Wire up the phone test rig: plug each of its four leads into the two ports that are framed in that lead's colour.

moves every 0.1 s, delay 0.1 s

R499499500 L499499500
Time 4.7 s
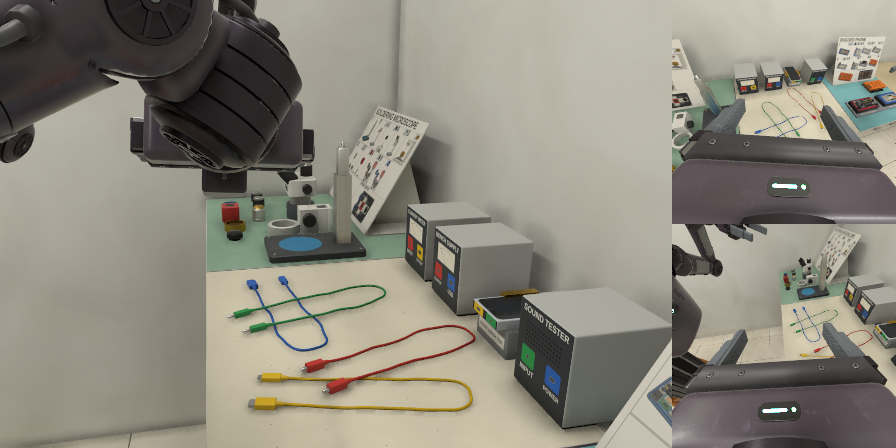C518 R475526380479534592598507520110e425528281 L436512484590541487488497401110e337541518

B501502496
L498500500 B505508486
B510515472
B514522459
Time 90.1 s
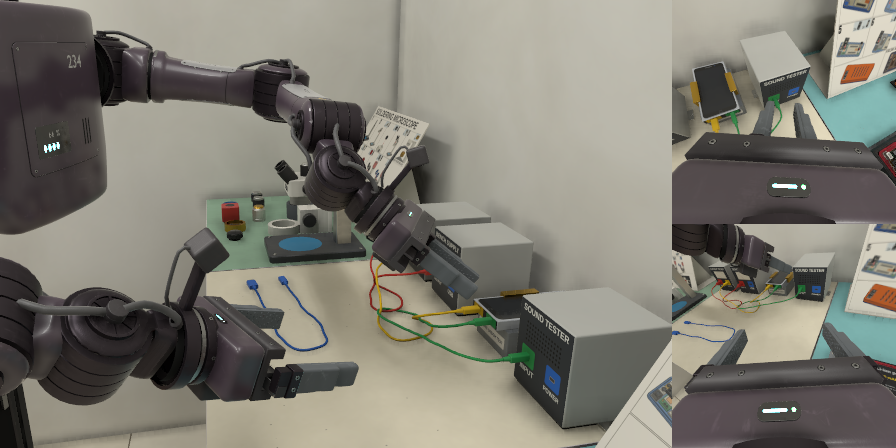C518 R496573379569534564566508425110e373538315 L543573416579558480476500403028e473520506

B469539558
L497497503 B467543564
B467542564
B470538558
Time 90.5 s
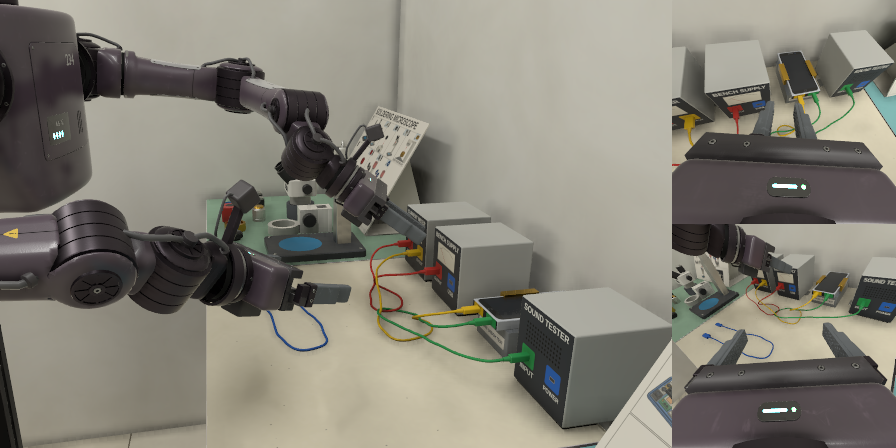C518 R490571428554534577580507440110e385538339 L529572474582557497497499400028e440520547

B475531548
B483522534
B492511518
hold
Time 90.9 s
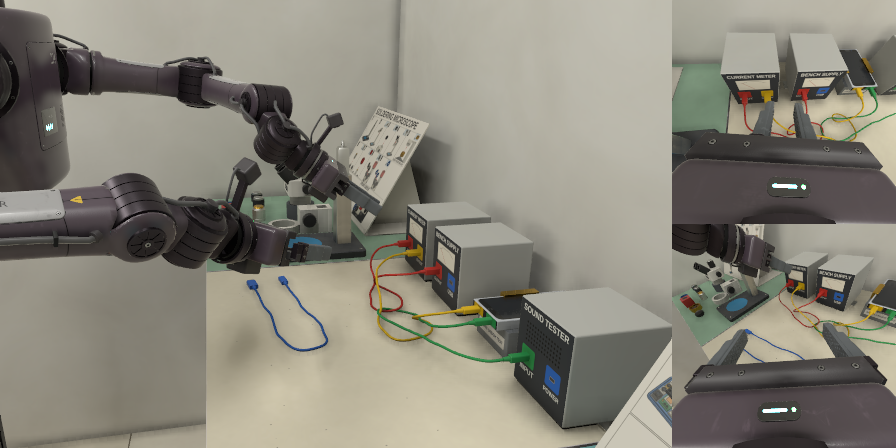C518 R483571451546534582586507449110e388538351 L517572501582557505507499400028e423520563

hold
hold
hold
hold
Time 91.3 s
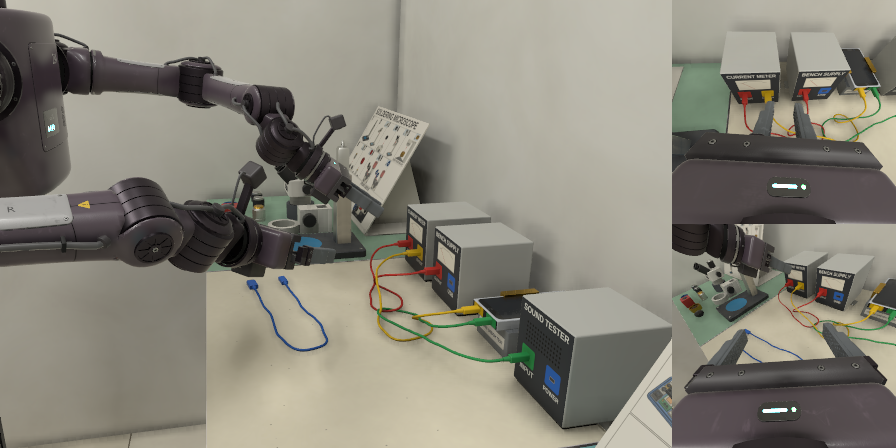C518 R485572449546534582586507449110e389538351 L518572499581558506507500400028e422520563

hold
hold
hold
hold
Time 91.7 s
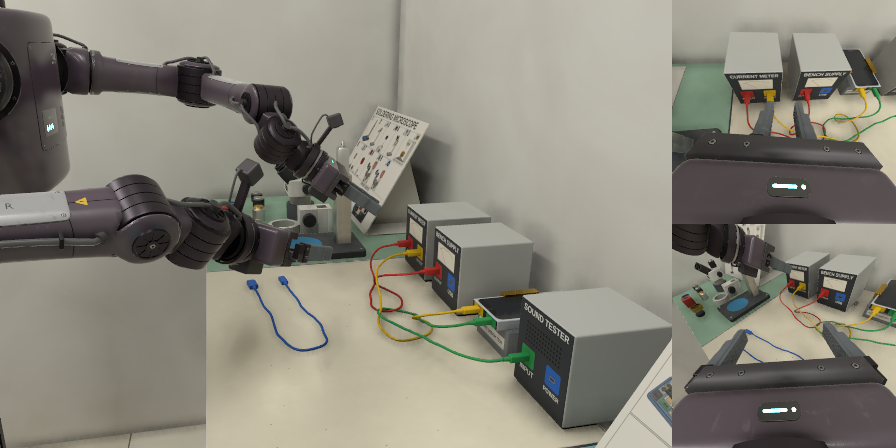C518 R484572450546534582586507450110e389538352 L517572500582557506508500400028e422520564

R498499501500500500460 L498498502
R495500506500499500460 L495496507
R491501513499498500460 L491493513
R487502522497493500460 L486488522
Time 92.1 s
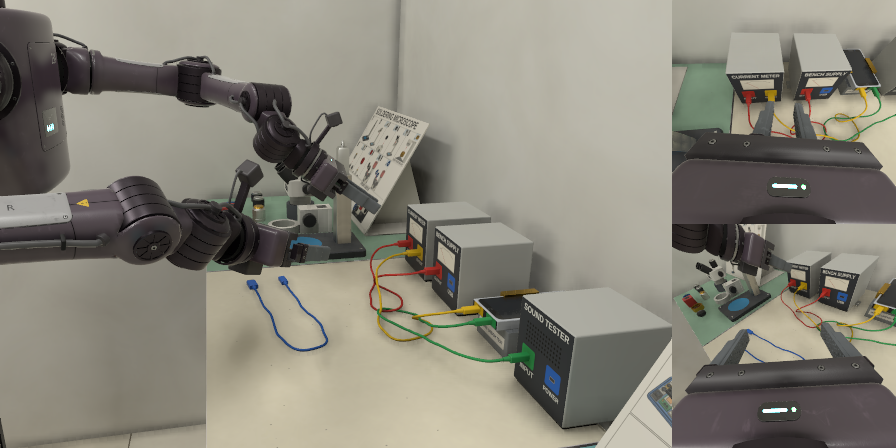C518 R483572452545534583587507450098e389539352 L516571502582557506507500400028e421520565

R483504530496487501460e525499503 L481483530500501500500
R481506533494483501460e528515512 L477480536500503500500
R479508534493480501463e530528520 L475478538500505500500
R478510536492478501500e537528525 L474477540500507500500
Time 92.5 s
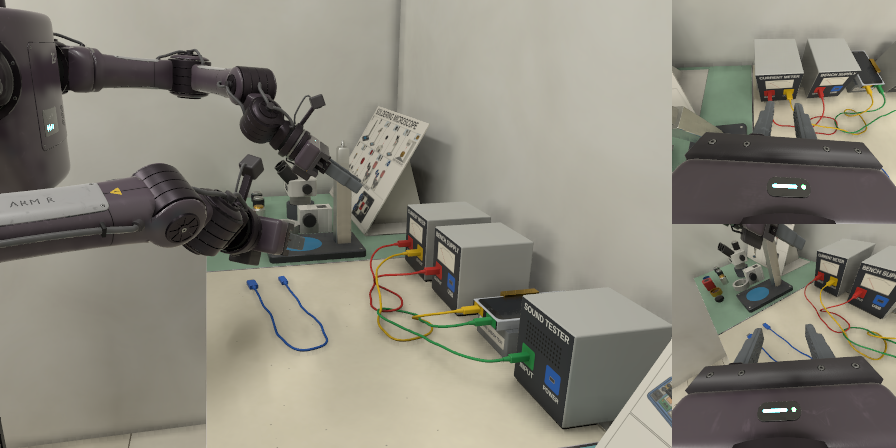C518 R476575465526541587595505469053e398540354 L508564515582557503504500400028e413517578

R478512538491477500500 L473477542500508500500
R479514538491476499500 L472477543500508500500
R480518536492476498500 L472476542500508500500
R482522532493477497500 L473477541500509500500
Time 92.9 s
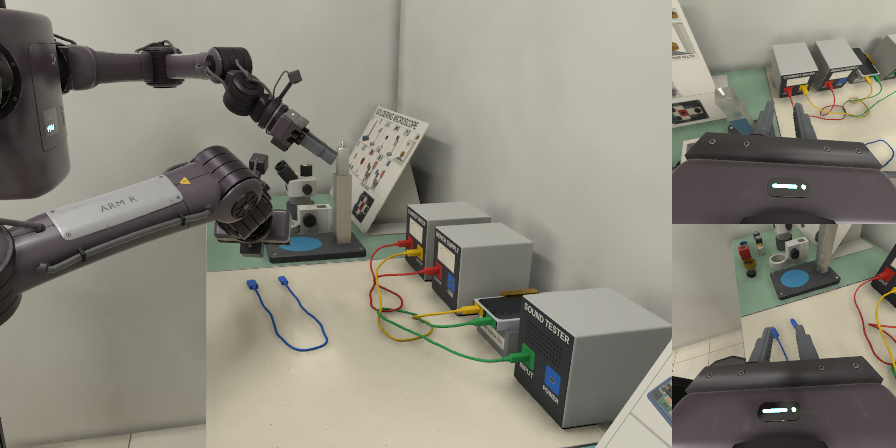C518 R466583483492553584600502508033e419552371 L494552536582557493491500400028e387512599

R484525528493479497500 L474478540500508500500
R488526522494483497500e529501532 L477480534500506500500
R491526515496487498500e522496523 L481483527500505500500
R495521508498493499500 L486488519
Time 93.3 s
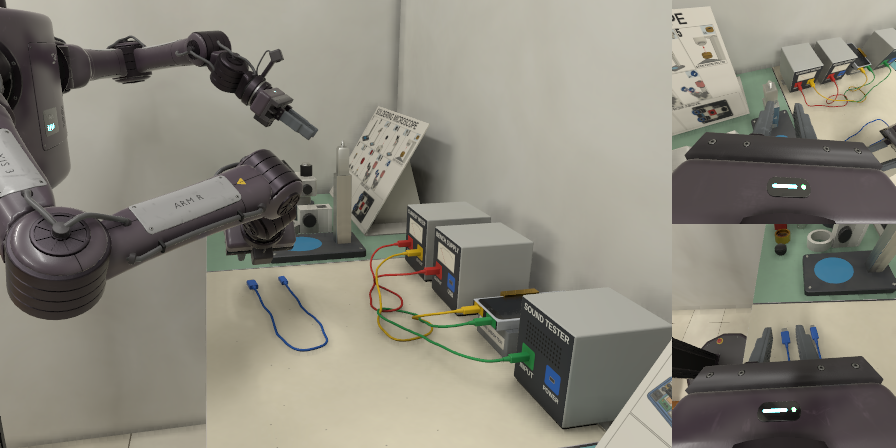C518 R460593493474560575594500533033e430554382 L484545550581557485482500402028e370510604

R498514503499497499500 L491492512
R499507501 L496495505
L499498501
R499500499
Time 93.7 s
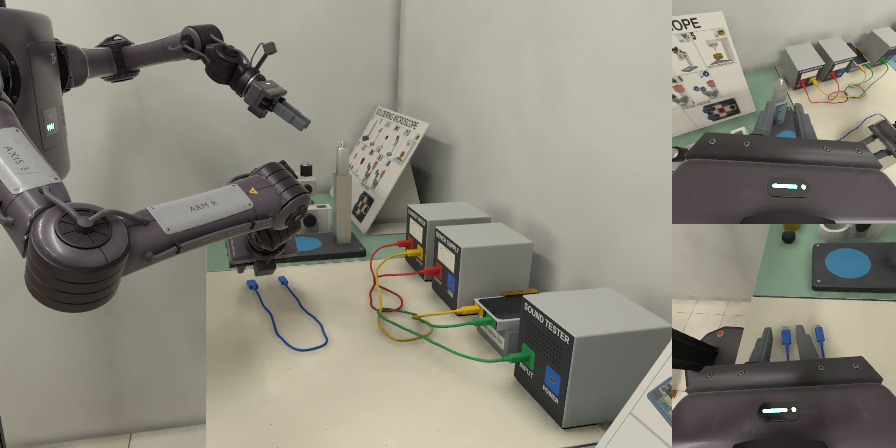C518 R459599494470561573593500538033e433554387 L481542555580557484480500402028e362510605

L499500499
hold
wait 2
R499499498 L499499499
hold
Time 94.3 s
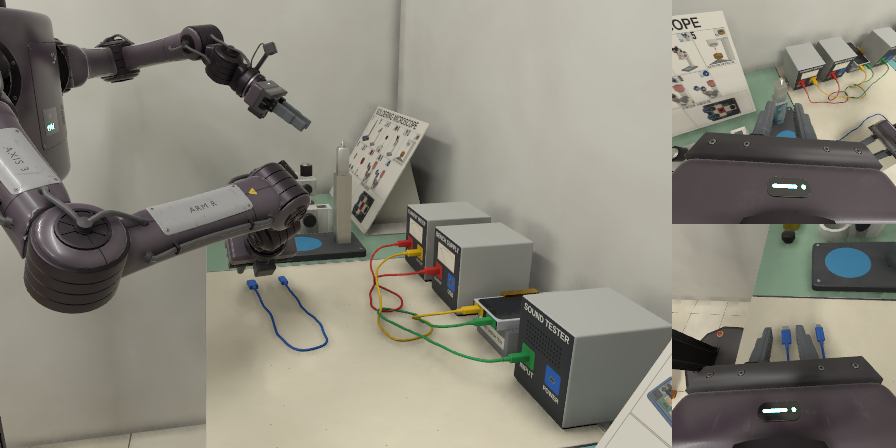C518 R459599494471562573593500537033e432554386 L481542555580557484481500402028e362510605

hold
hold
R499502502
R499506504
R498511505 L499499499
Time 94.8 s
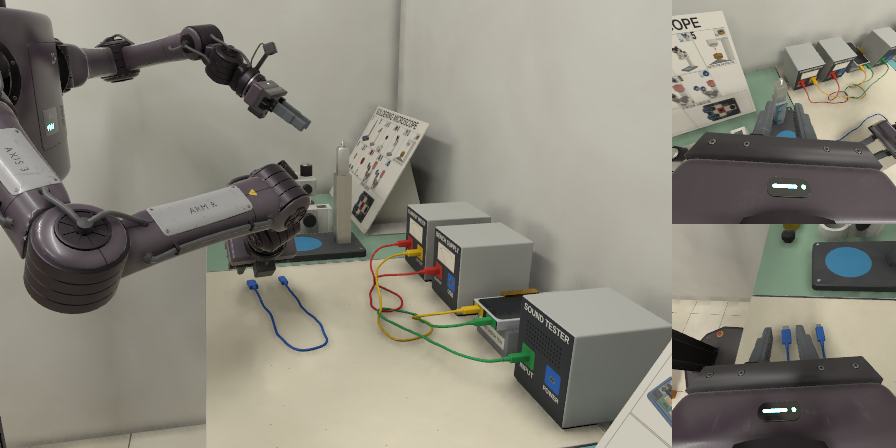C518 R459600495471561573593500537033e432554386 L481542555580557484481500402028e362510605

R498515506500499500500
R498515504
R499513501
R499509500
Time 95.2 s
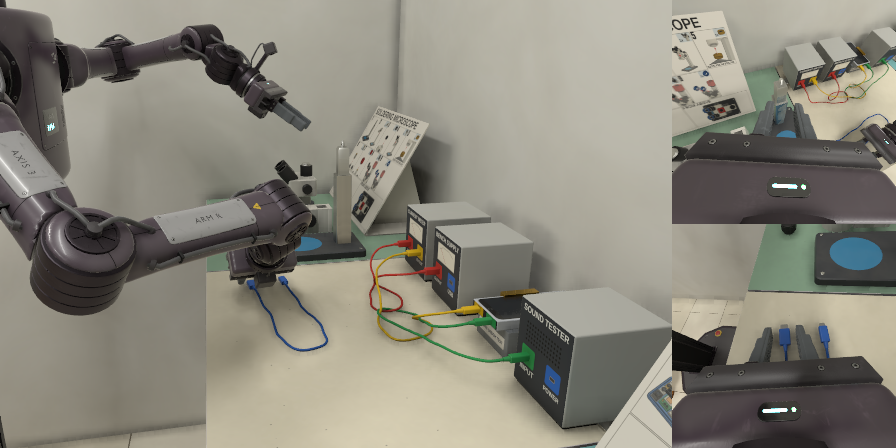C518 R459606497470561573592500538033e433556389 L481542555580557484481500402028e362510605

R499505500
R499503499
hold
hold
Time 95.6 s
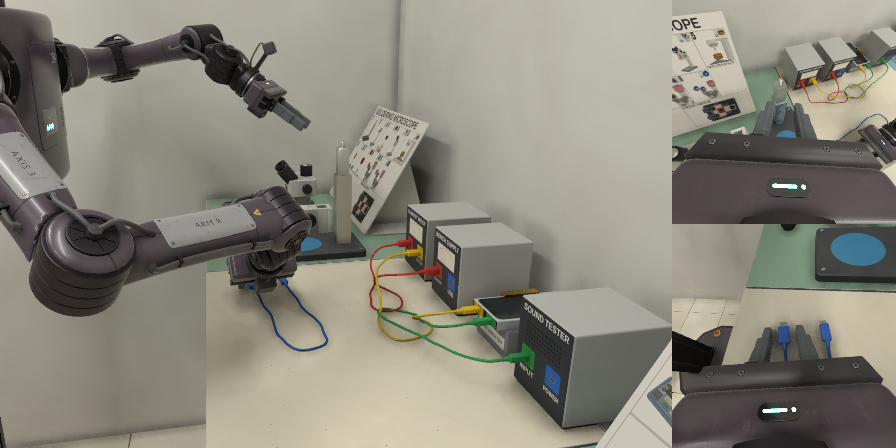C518 R459608497470561573592500538033e432556390 L481542554580557484481500402028e362510605

R499503499499500500467
hold
hold
hold
hold
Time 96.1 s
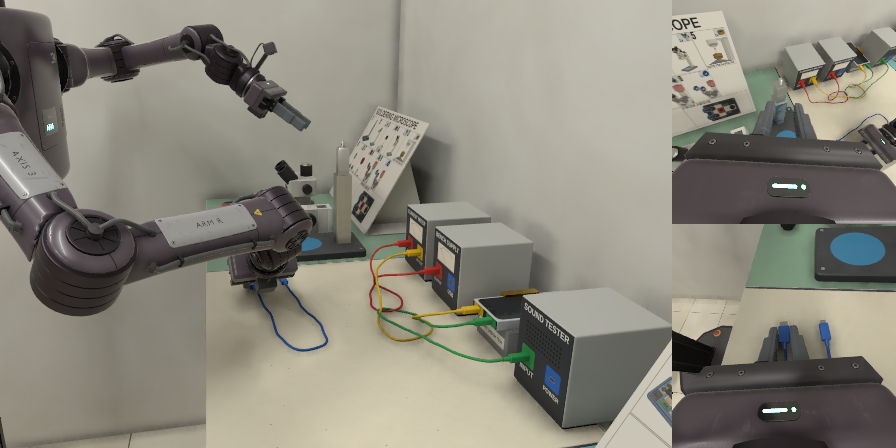C518 R459608497470561573592500538016e433556390 L481542554580557484481500402028e362510605

hold
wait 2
R499494499500500500500
R502484498500501500500
R510472494500505500500
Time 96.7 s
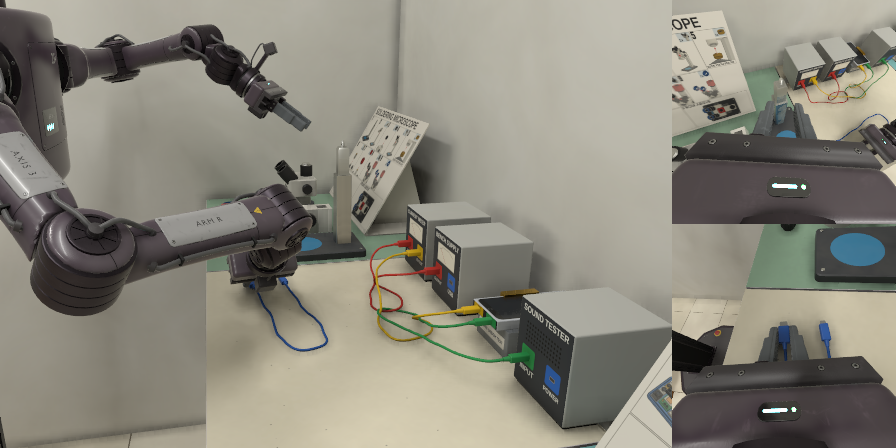C518 R459606497470561573593500538016e433556390 L481542555580557484481500402028e362510605

R518467489500510500500
R524471485501518500500
R529478483501524500500
R532484482500527500500
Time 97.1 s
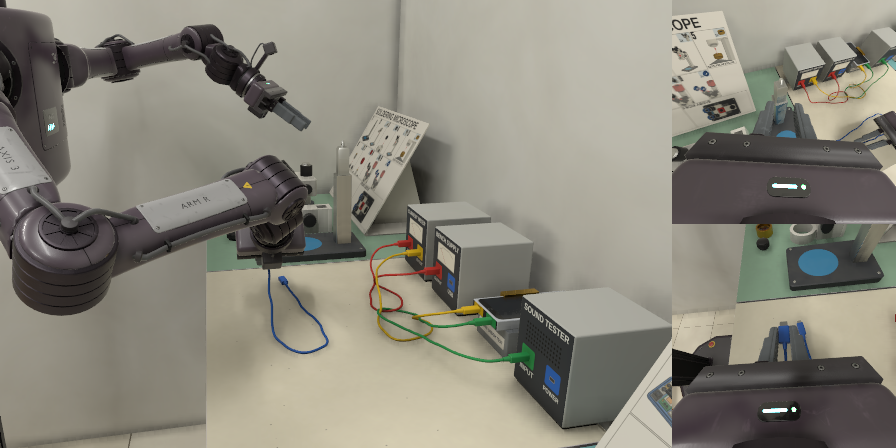C518 R469594492486561578598500518016e431553383 L481542555580557484480500402028e362510605

R533488482500527500500 L499499499
R534492483500527499500
R535495483500527499500e488505493
R535497483500528500500
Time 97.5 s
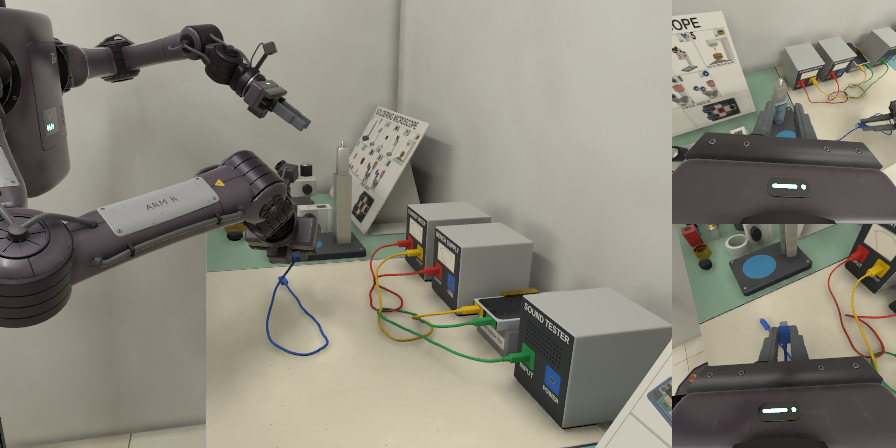C518 R484589485519561577597500476016e424552375 L481542554580557484480500402028e362510605

R535498484500528500500
R536500484500527499500
R535502485500527499500
R535502486500527500500
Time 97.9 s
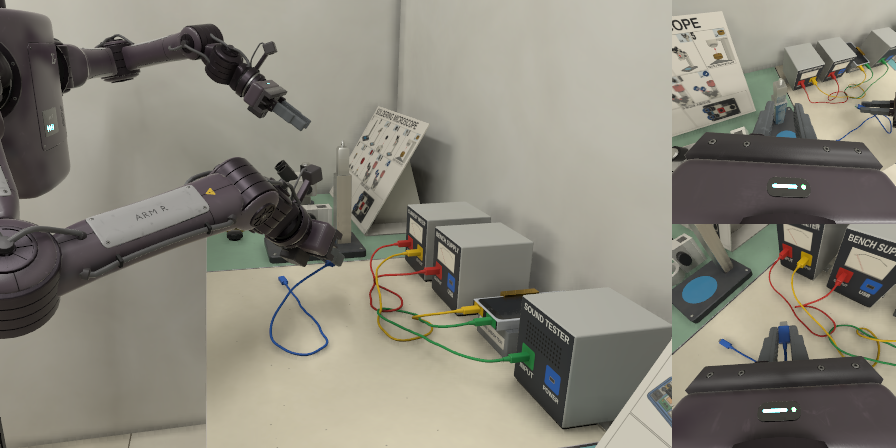C518 R500589478548561562579500439016e421555374 L481542554580557484481500402028e362510605

R536503487500527500500
R536505488500527499500
R536506489500527499500
R537506491499524500500
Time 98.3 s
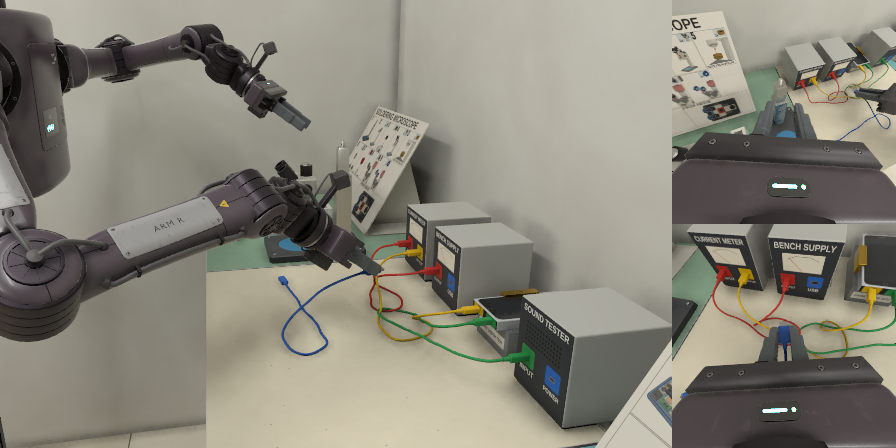C518 R517591473570561538547501412016e423559381 L481542554580557484481500402028e362510605

R537507493499520500500
R534508496500512500500
R529507498500505499500
R520504500
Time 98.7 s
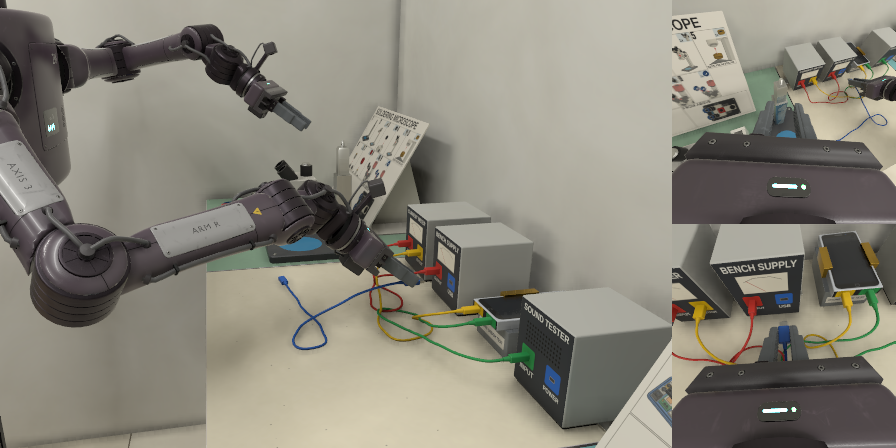C518 R533595470577562519523500403016e429561392 L481542555580557484481500402028e362510605

R512503501
R505501501500500500500
hold
hold
